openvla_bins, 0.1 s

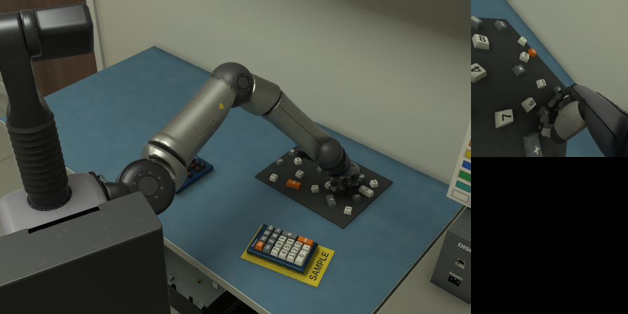R 269 82 1463, -1 78 62, 75 -40 52, 8, tips 14 25 90, 15 54 92, 5 37 62, -9 34 55. Base. Camera 1787, 1 -78 -62

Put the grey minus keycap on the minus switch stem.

128 128 128 128 128 128 27 128 128 128 128 128 128 128 128 128 128 128 128 128 128 128
